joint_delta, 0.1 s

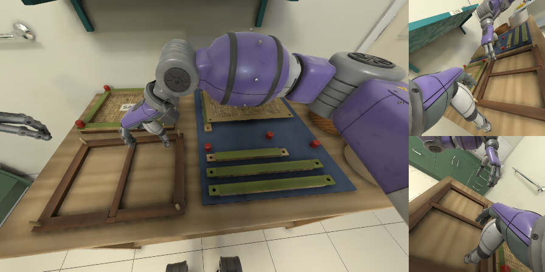R joints 120 20 -84 108 83 -58 8, 428 124 87, 0 1 -100, 16 99 1, 81, tips 15 0 124, 24 96 125, 6 96 125, -10 41 65. L joints 29 59 41 108 101 -95 -39, 401 399 124, 12 -13 -98, -63 75 -18, 92, tips 15 7 124, 21 -100 126, 4 -100 125, -12 -101 122. Torso joints 326. Base. Head -5 50. Camera 190 -7 382, 64 -6 -77, -9 -100 0

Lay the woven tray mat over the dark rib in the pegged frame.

R491605503537486506528510t500494500i500503500m500505500r500500500 L529510412530479565537499i500501500m500499500r500500500 T503 B500500500 E500500
